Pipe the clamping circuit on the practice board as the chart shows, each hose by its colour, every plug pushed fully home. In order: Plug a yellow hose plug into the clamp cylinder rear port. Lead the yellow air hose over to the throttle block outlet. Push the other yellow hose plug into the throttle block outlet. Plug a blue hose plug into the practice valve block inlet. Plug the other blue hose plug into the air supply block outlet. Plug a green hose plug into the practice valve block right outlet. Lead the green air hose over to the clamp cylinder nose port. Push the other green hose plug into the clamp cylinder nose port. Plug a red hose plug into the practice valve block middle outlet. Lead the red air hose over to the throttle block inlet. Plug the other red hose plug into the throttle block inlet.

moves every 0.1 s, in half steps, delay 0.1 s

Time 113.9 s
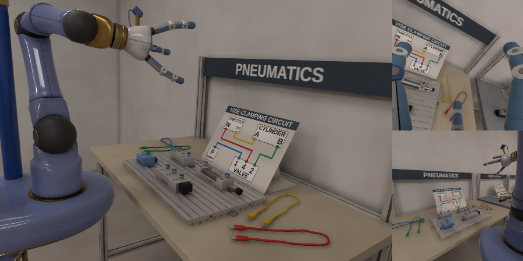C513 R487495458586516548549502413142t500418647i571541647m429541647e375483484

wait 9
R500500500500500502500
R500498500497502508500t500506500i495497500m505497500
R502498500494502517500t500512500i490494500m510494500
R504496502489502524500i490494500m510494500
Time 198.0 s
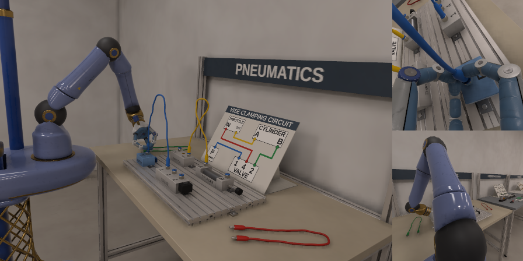C513 R456595553545557431431571514008t500489629i518505632m493499629e412493553

R498522504
R498522502504500502500
R500516502
hold
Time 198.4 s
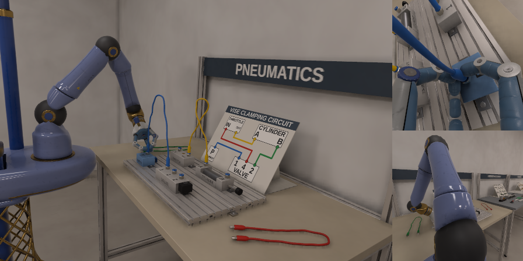C513 R455597553543561433430569517009t500489629i519502631m493498629e412492551

hold
R500508502
R500502502e503502494
R500498502
R500498502
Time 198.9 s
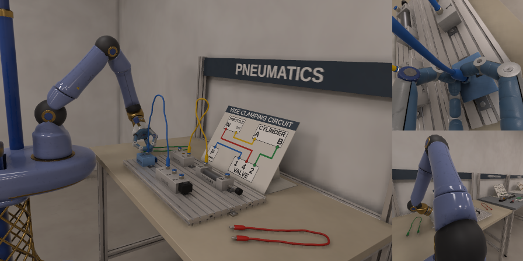C513 R455597553543561434429569518008t500489629i519502631m493498629e412492550

R500498502
hold
hold
Rt500509493i479491486m513496488
Rt500503498i491497496m505498496
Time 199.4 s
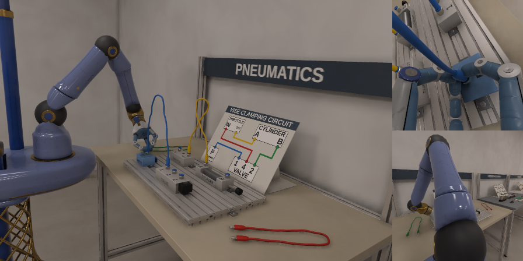C513 R455596553543561434429568518008t500490629i518504632m493499629e412492550

Rt500499500i499500500m499500500
Rt500499500i500501500m499501500
Rt500498500i500501500m498501500
Rt500498499i500501499m498501500
Rt500494501i502503499m494504501
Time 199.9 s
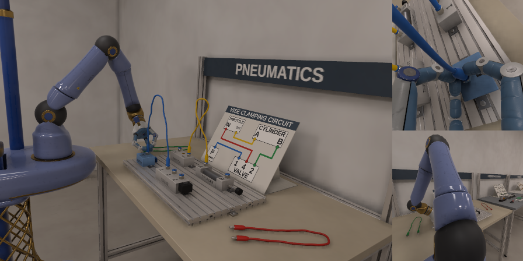C513 R455596553543562434429568518012t500488630i521505633m492500629e412492550

Rt500490502i503506499m490508502
Rt500491503i503507500m491509503
Rt500495501i500505500
Rt500499501i497502501
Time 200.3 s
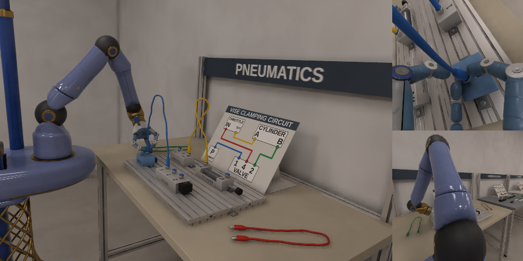C513 R455596553543562434429568518028t500478632i524511632m483508632e412492550

R495492507i496500500m499502500
R490480515i496499500m499501500
R485468524m499501500
R481458528
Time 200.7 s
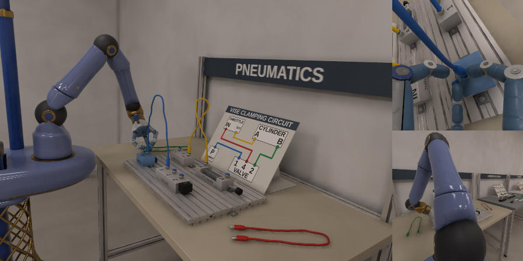C513 R454594555543562434429568518028t500478633i520511632m481510632e411491550

R479442529
R483432526502502500500
R490438519515508494500
R497450508531516488500
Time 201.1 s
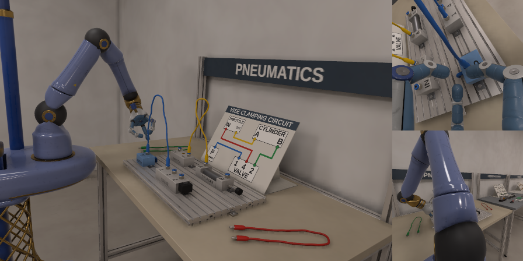C513 R450581561543563435430569520028t500478633i519511632m481511632e403486549

R498462502544522485500
R500470500553524486500
R500476502557524487500
R500478502559524489500
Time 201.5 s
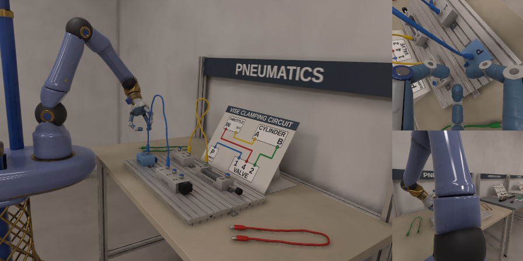C513 R450574562541577451442563552028t500478633i519511632m481511632e388478541

R498480504559524491500
R498480504559526491500
R499482506558530493500
R497484510556532495500
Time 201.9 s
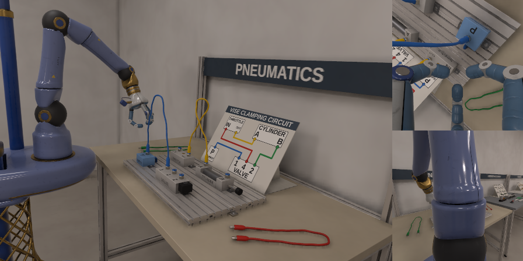C513 R449571564541589479459538583028t500478633i519511632m481511632e370473536

R500486514556532497500
R498486516554534500500
R496488519553538504500
R495492523549542506500
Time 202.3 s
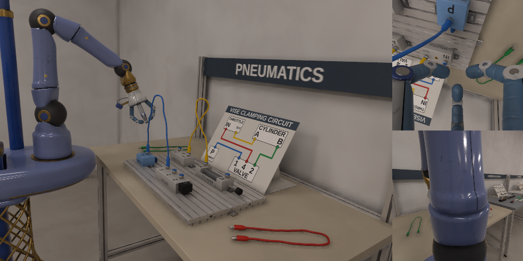C513 R449568568541591505483502599028t500478633i519511632m481511632e359473535

R493494529545544509500
R492494535542548511500
R493496539536550514500
R493496543532552516500
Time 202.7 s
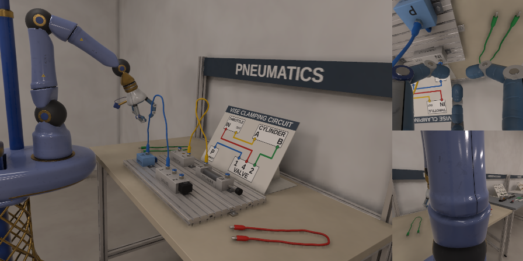C513 R447567574540589520517471594028t500478633i519511632m481511632e356473534

R492498547532554516500
R490498550530554517500
R490498548530552519500
R492500547530552519500
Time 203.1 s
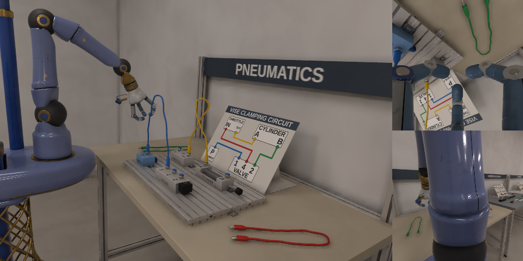C513 R446566584539589524555457572028t500478633i519511632m481511632e357473535

R492500549531554521500
R492500551529554521500
R490500550529552521500
R490502550529554521500
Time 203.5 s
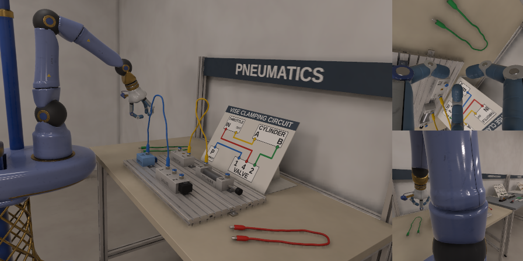C513 R444566595536589528582455535028t500478633i519511632m481511632e361473536

R492504549525554523500
R492508549523556525500
R492512547517556526500
R491516545511556527500
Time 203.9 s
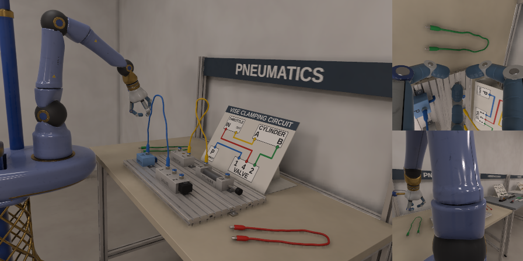C513 R442567605533590529594468492028t500478633i519511632m481511632e368473537

R493522543505558528500e586514508
R495528539499558528500
R496536535495558529500
R496544531491558527500
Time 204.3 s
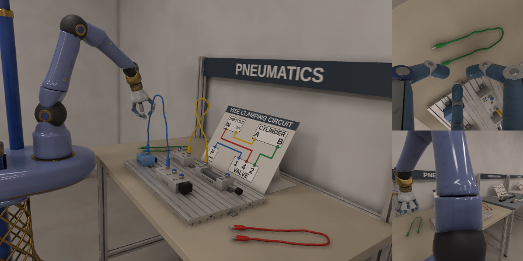C513 R440572613525595519587486453028t500478633i519511632m481511632e384476538

R497552525489556525500
R498558520489554525500
R500562516490550521500
R499562512492544519500
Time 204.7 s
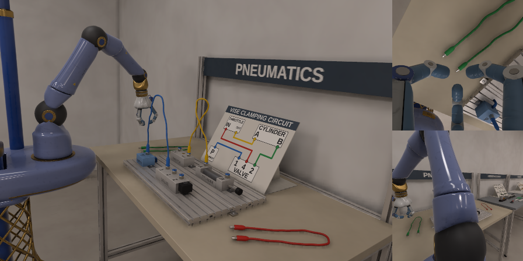C513 R440584618511599504564496423028t500478633i519511632m481511632e400484549

R499560506496536515500
R500558502497530510500e535530520
R500550502501524506500e526524513
R500538502502518504500e517518508
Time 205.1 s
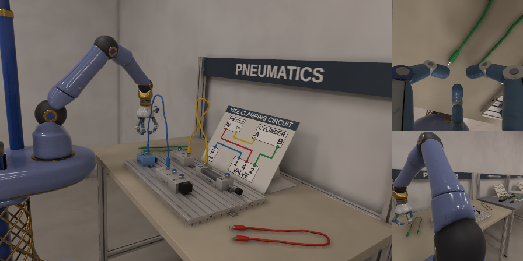C513 R439596619501600499542499409028t500478633i519511632m481511632e409491556

R500520500502510502500
hold
R500500500
hold
hold
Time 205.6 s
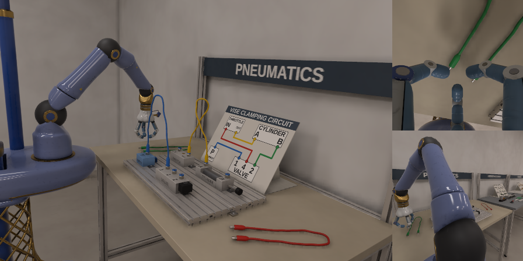C513 R439600619500600500536500407028t500478633i519511632m481511632e411494557

hold
R500512498
R498524498
R498534498500500498500
R496536497502500496500
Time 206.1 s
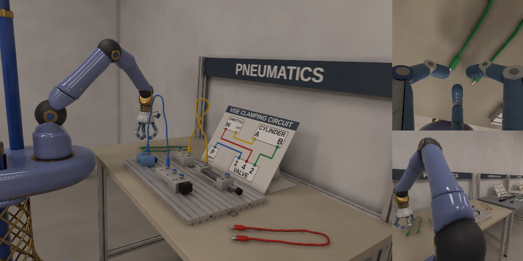C513 R439603619500600500536500407028t500478633i519511632m481511632e412495558

R496538497
R498538496
R500534498
R500528500
